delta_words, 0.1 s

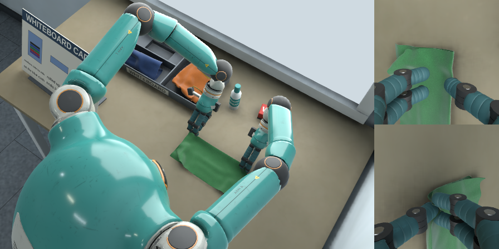R 232 1237 606, -37 77 -52, -46 -64 -61, 0, tips 0 -7 144, 12 3 145, -12 3 145. L 68 1206 734, -28 88 -37, 56 47 69, 16, tips 0 17 145, 12 -16 146, -12 -16 146. Base. Camera 1264, 2 85 53, 100 -3 0

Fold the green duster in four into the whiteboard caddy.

R right 0 open 1t500522487i500483491m500483490 L left 1 up 6 near 1 tipaway 1 tipright 1t500500500i500500500m500500500 B500500500
